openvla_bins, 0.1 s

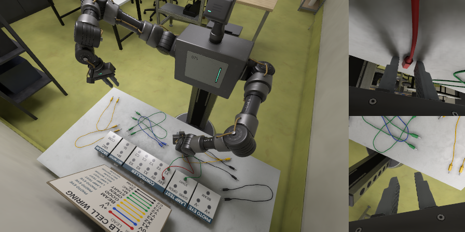R -319 -168 822, 24 46 86, -97 19 17, 26. L 41 119 1028, -5 -22 97, -100 2 -5, 26. Base. Camera 946, 3 -53 -84

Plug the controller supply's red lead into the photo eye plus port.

128 128 128 128 128 128 59 128 128 128 128 128 128 5 128 128 128
